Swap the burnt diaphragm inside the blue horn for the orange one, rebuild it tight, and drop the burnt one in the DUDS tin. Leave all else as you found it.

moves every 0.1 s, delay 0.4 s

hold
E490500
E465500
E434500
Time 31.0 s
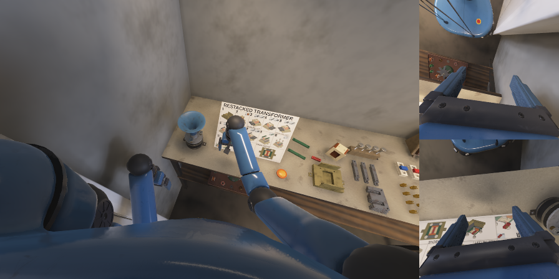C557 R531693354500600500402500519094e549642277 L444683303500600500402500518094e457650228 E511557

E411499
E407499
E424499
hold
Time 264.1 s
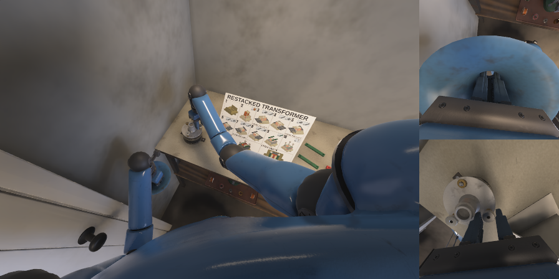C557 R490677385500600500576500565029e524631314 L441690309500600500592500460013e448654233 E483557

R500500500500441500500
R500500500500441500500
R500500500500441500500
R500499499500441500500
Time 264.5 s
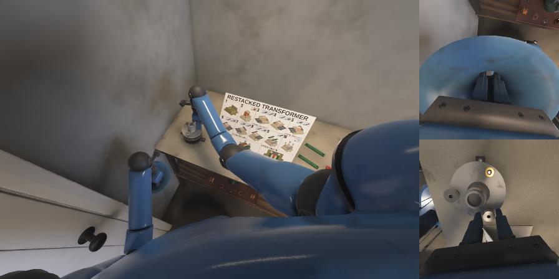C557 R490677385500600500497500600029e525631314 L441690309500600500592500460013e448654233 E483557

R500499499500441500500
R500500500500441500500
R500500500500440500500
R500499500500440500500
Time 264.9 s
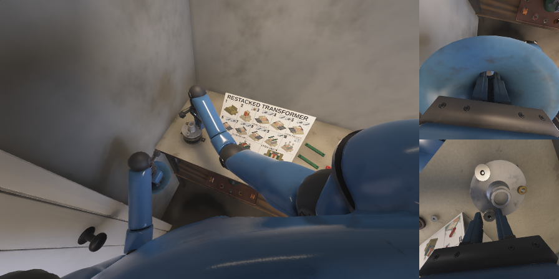C557 R490677385500600500428500569029e525631314 L441690309500600500592500460013e448654233 E483557

R500499499500441500500
R500500500500441500500
R500500500500441500500
R500499500500441500500
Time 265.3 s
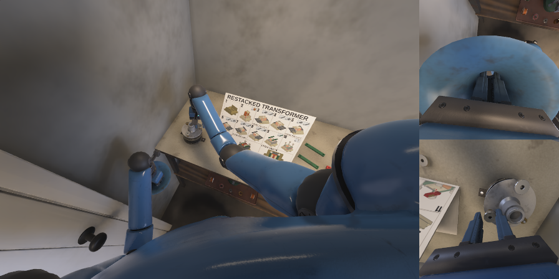C557 R490677385500600500401500486029e524631314 L441690309500600500592500460013e448654233 E483557

R500499499500441500500
R500500500500441500500
R500500500500441500500
R500500500500441500500
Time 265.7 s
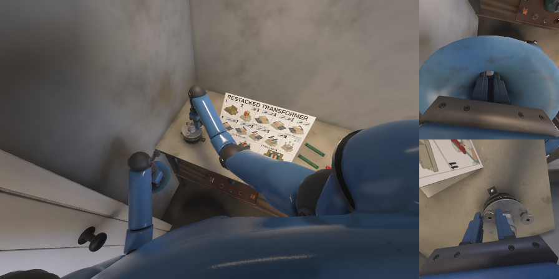C557 R490677385500600500449500414029e524631314 L441690309500600500592500460013e448654233 E483557

R500500499500441500500
R500499499500441500500
R501499500500441500500
R500500500500440500500
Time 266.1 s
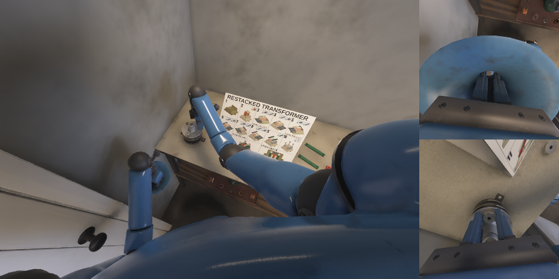C557 R490677385500600500534500406029e524631314 L441690309500600500592500460013e448654233 E483557

R500500500500444500471
R500499500500464500500
R500499500500485501500
hold
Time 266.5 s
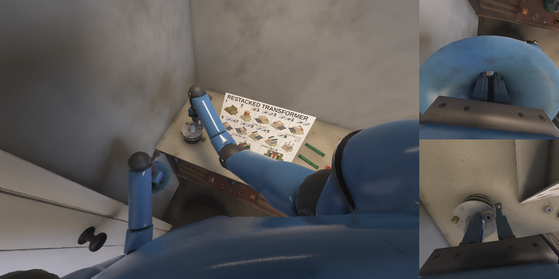C557 R490677384500600500595500468029e524631314 L441690309500600500592500460013e448654233 E483557

hold
hold
hold
hold
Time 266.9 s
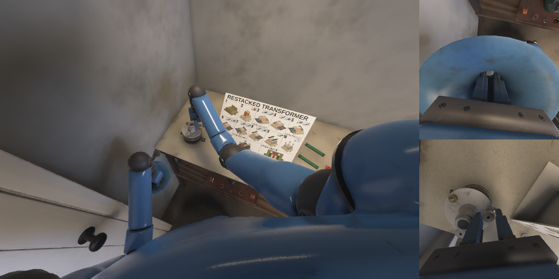C557 R490677384500600500597500523025e524631314 L441690309500600500592500460013e448654233 E483557

R501500500500525499500
R500500500500550499500
R500500499500559500500
R500500499500559500500
R501500499500559500500
R501500500500560500500
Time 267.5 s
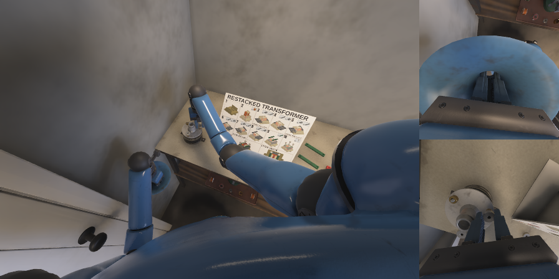C557 R490677384500600500600500509024e525631314 L441690309500600500592500460013e448654233 E483557

R501500500500560500500
R500500500500560500500
R500500500499559500500
R500500499499559500500
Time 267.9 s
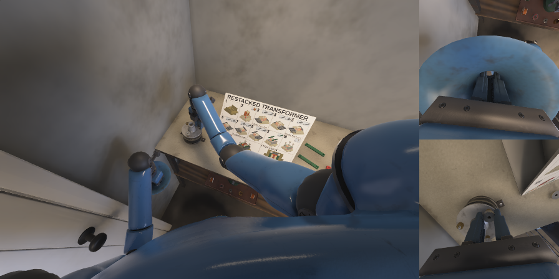C557 R490677384500600500561500421024e525631313 L441690309500600500592500460013e448654233 E483557

R500500499500560500500
R500500499500560500500
R501500500500559500500
R501500500500559500500
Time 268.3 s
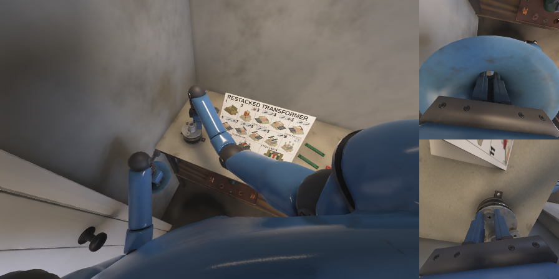C557 R489677385500600500487500401024e524631314 L441690309500600500592500460013e448654233 E483557

R500500500500560501500
R500500500500560501500
R500500500500559501500
R500500500500559501500
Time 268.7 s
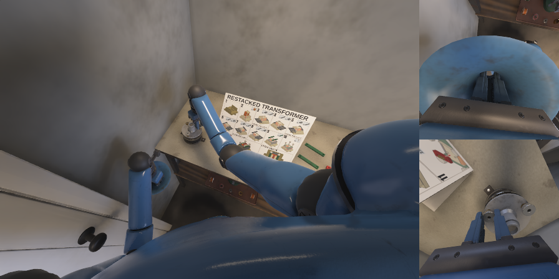C557 R489677384500600500409500458024e524631314 L441690309500600500592500460013e448654233 E483557

R500500500500560501500
R500500500500560501500
R500500500500559500500
R500500500500559500500
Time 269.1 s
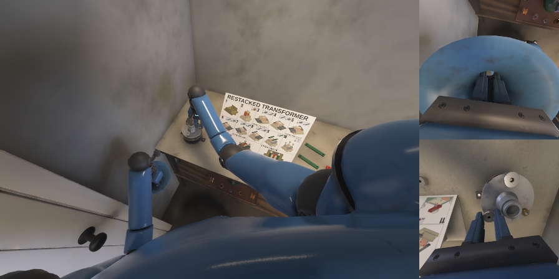C557 R489677384500600500406500535024e524631314 L441690309500600500592500460013e448654233 E483557

R500500500500559500500
R501500500500560500510
R501500500500560500505
R501500500500556500500
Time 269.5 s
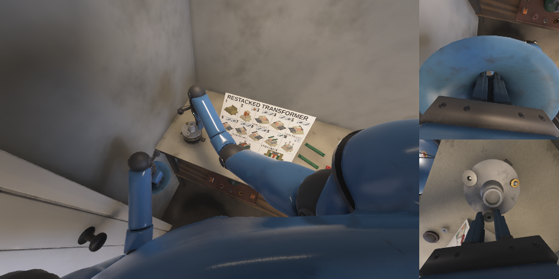C557 R489677384500600500469500595024e524631314 L441690309500600500592500460013e448654233 E483557

R501500500500535500500
R501500500500508500500
R500500500500477500500
R500500500500453500500
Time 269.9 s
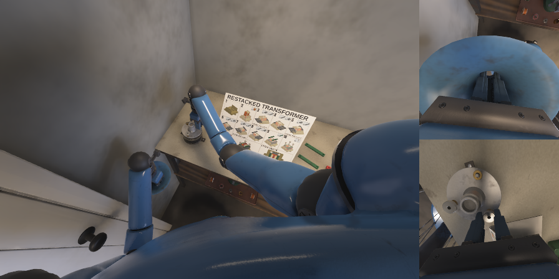C557 R490677385500600500555500584024e524631314 L441690309500600500592500460013e448654233 E483557

R500499499500442500500
R500499499500441500500
R500500500500441500500
R500500500500441500500
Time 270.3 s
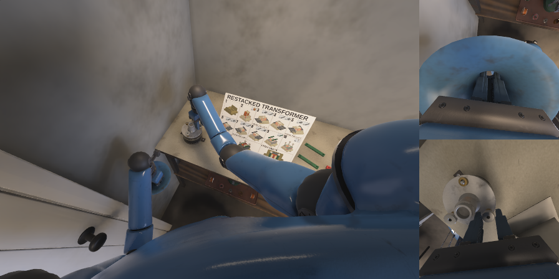C557 R490677385500600500567500574029e524631314 L441689309500600500592500460013e448654233 E483557

R500499500500441500500
R500499499500441500500
R500500500500441500500
R501500500500441500500
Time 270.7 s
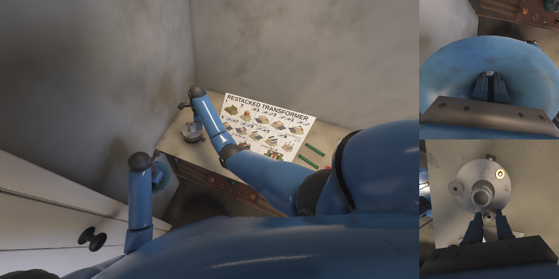C557 R490677384500600500486500599029e524631314 L441690309500600500592500460013e448654233 E483557

R501499500500441500500
R500500499500441500500
R500500499500440500500
R500499500500440500500
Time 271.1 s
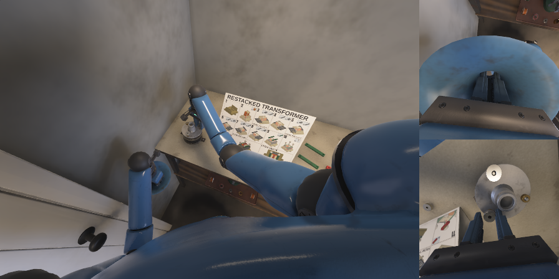C557 R490677384500600500414500551029e524631314 L441690309500600500592500460013e448654233 E483557

R500499500500441500500
R500500500500441500500
R500500500500441500500
R500499500500441500500
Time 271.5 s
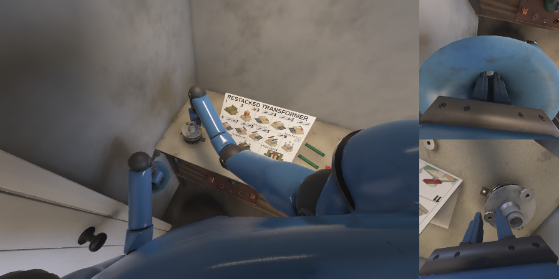C557 R490677384500600500406500465029e525631313 L441690309500600500592500460013e448654233 E483557

R500499500500441500500
R500500499500441500500
R500500499500441500500
R500500500500441500500
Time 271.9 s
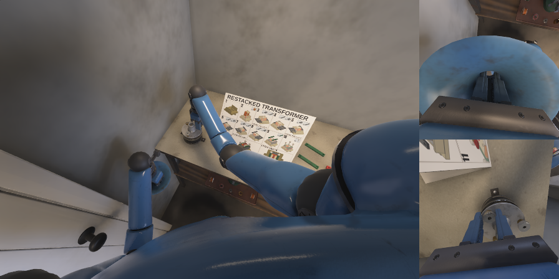C557 R490677384500600500469500405029e525631314 L441690309500600500592500460013e448654233 E483557

R500499500501441500500
R501499500501441500500
R501500499500441500500
R500500500500444500471
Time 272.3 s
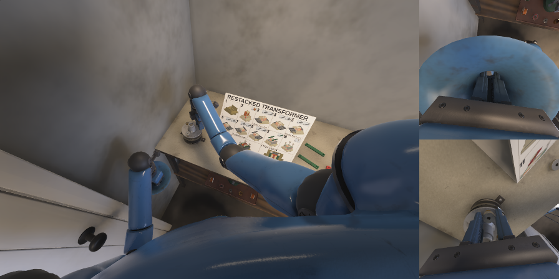C557 R490677384500600499555500416029e525631314 L441690309500600500592500460013e448654233 E483557

R500500500500464500500
R500500500500485500500
hold
hold
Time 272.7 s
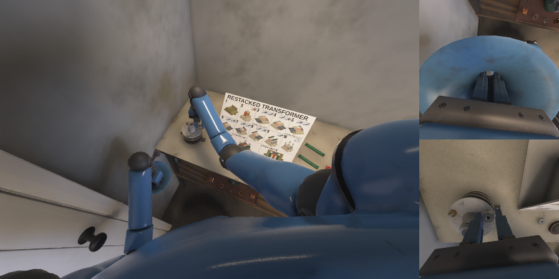C557 R490677384500600500599500490029e525631313 L441690309500600500592500460013e448654233 E483557

hold
hold
hold
hold
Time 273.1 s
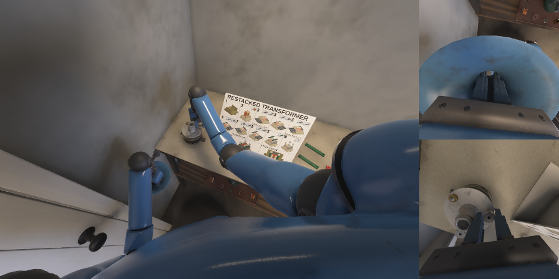C557 R490677384500600500597500524024e525631314 L441690309500600500592500460013e448654233 E483557

R501499500500525500500
R500499500500550500500
R500499500500559500500
R500499500500560500500
R501499500500560500500
R501499500500559500500
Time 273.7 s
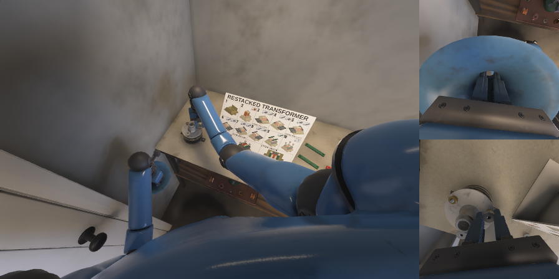C557 R490677384500600500600500499024e525631314 L441690309500600500592500460013e448654233 E483557

R501499500500559500500
R501499500500560500500
R501499500500560500500
R500499499500559500500
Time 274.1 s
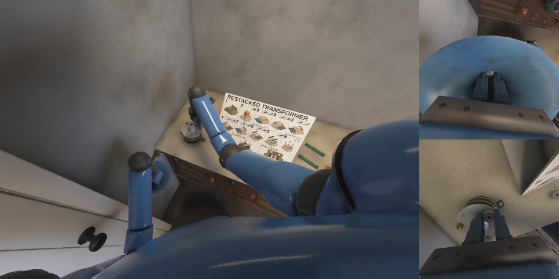C557 R489677384500600500569500428024e524631313 L441690309500600500592500460013e448654233 E483557

R500499499500559500500
R500499499500560500500
R501499500500560500500
R501499500500559500500
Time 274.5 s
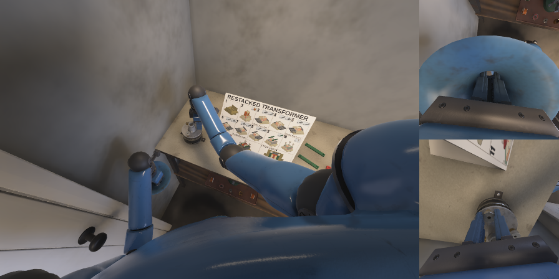C557 R490677384500600500487500401024e525631314 L441690309500600500592500460013e448654233 E483557

R501499500500559500500
R500499499500560500500
R500499499500560500500
R500499499500559500500
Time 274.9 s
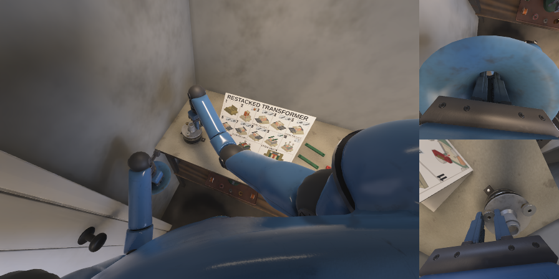C557 R489677384500600500414500448024e524631313 L441690309500600500592500460013e448654233 E483557

R500499499500559500500
R500499500500560500500
R500499500500560500500
R501499500500560500500
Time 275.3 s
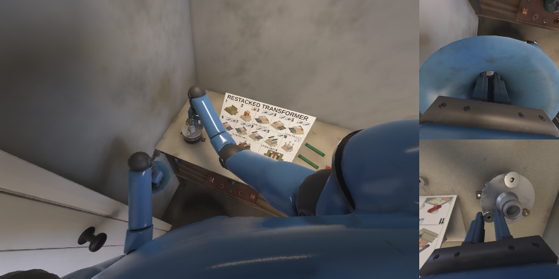C557 R489677384500600500406500535024e524631313 L441690309500600500592500460013e448653232 E483557

R500499500500559500500
R500499500500559500510
R501499500500559500505
R501499500500556500500
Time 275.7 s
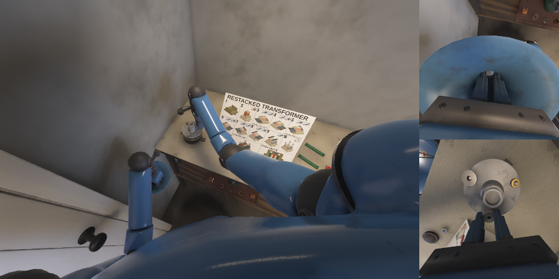C557 R489677384500600500480500598024e524631314 L441690309500600500592500460013e448654233 E483557

R501499500500535500500
R501499500500508500500
R501500500500477500500
R501500499500453500500
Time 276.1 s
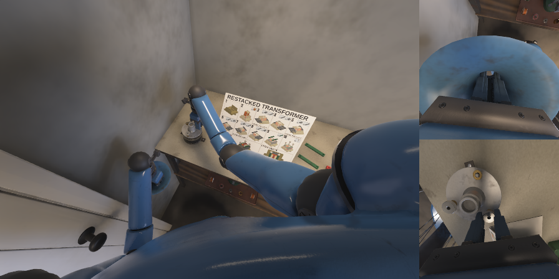C557 R489677384500600500555500584024e524631314 L441690309500600500592500460013e448654233 E483557

R500500499500443500500
R500500499500442500500
R500499500500441500500
R500499500500441500500
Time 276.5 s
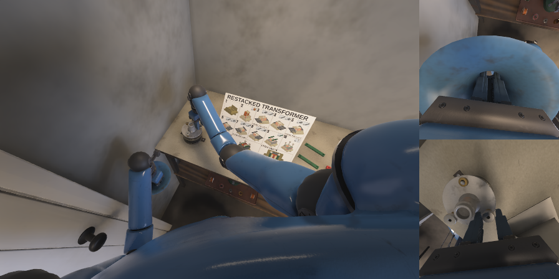C557 R490677385500600500567500574029e524631314 L441690309500600500592500460013e448654233 E483557

R500499500500441500500
R500500499500441500500
R500500499500441500500
R500500500500442500500
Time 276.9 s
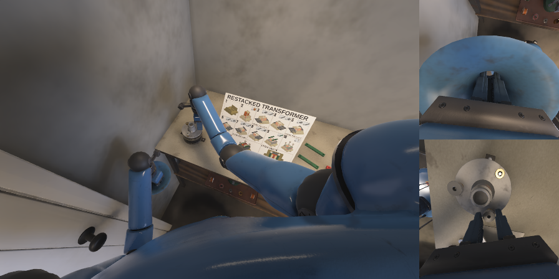C557 R490677384500600500486500599029e525631314 L441690309500600500592500460013e448654233 E483557

R500499500500441500500
R500499500500441500500
R500500500500441500500
R500500500500441500500
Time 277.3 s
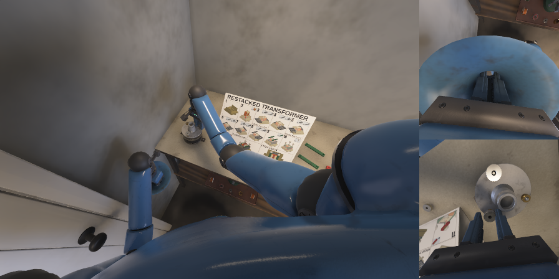C557 R490677384500600500414500552029e525631313 L441690309500600500592500460013e448654233 E483557

R500499500500441500500
R500499499500442500500
R501500499500442500500
R501500500500441500500
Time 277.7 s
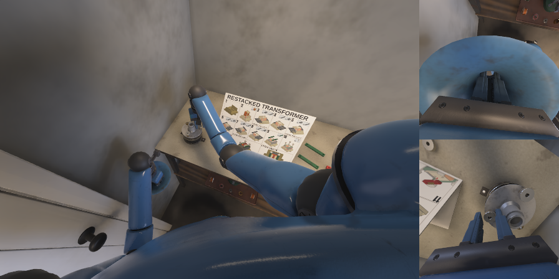C557 R490677384500600500406500466029e525631314 L441690309500600500592500460013e448654233 E483557

R500499500500441500500
R500499500500441500500
R500500500500441500500
R500500500501441500500
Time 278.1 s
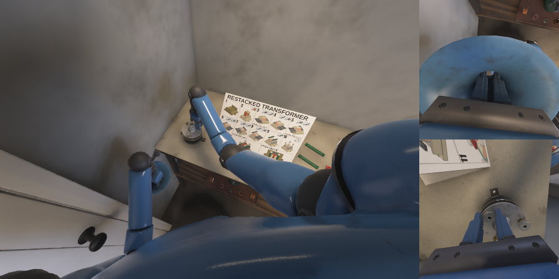C557 R490677384500600500467500406029e525631314 L441690309500600500592500460013e448654233 E483557

R500500499501441500500
R500500499500442500500
R500499500500442500500
R500499500500445500471
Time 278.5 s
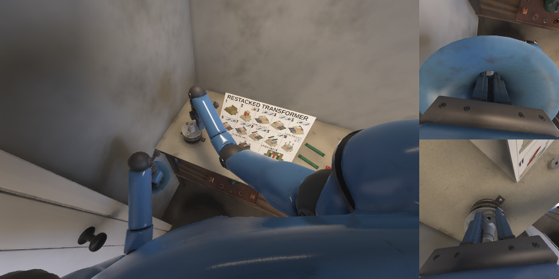C557 R490677385500600499552500415029e525631314 L441690309500600500592500460013e448654233 E483557

R500500500500464500500
R500500500500485500500
R500499500500496500500
hold
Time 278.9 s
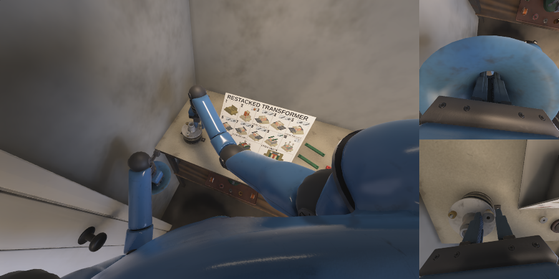C557 R490677384500600500599500487029e525631314 L441690309500600500592500460013e448654233 E483557

hold
hold
hold
R501499500500524500500
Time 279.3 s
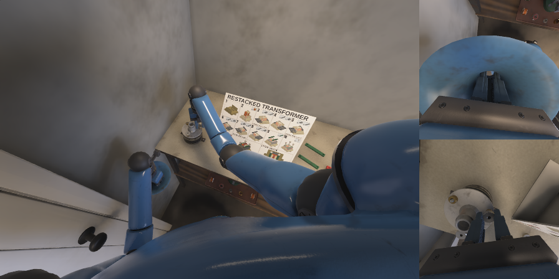C557 R490677384500600500598500520023e525631314 L441690309500600500592500460013e448654233 E483557

R500499500500547500500
R500499500500556500500
R500499500500557500500
R501499500500556500500
R501499500500556500500
R501499500500556500500
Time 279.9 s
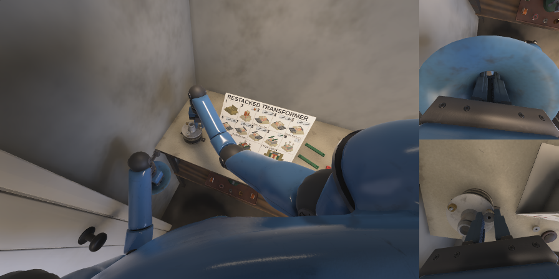C557 R490677384500600500599500487023e525631314 L441690309500600500592500460013e448654233 E483557

R501499500500556500500
R501499500500556500500
R500499500500556500500
R500499500500556500500
